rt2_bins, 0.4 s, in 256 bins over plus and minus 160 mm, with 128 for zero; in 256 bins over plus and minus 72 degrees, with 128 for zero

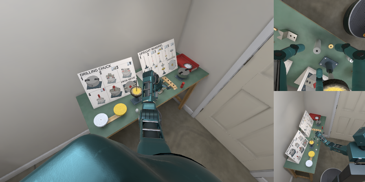R 538 341 117, 2 2 -100, -99 16 -2, 85, tips 0 -50 152, 45 26 152, -45 26 152. Base. Head 46 52. Camera 82 54 825, 42 44 -79, 72 -69 0

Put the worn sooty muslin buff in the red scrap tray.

0 116 126 143 130 126 128 33 128 115 128 139 134 128 117 134 128 128 128 128 128 128
